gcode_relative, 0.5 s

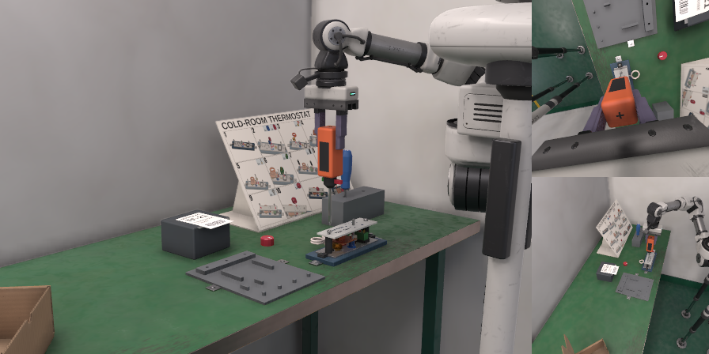R 591 5 1064, -1 0 -100, 100 6 -1, 42. Base. Camera -295 1022 1284, 71 -67 -21, -68 -73 -1

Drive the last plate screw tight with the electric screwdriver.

G91 G1 X0.1 Y0.5 Z-6.1 A0.0 B0.0 C0.0 S32.0
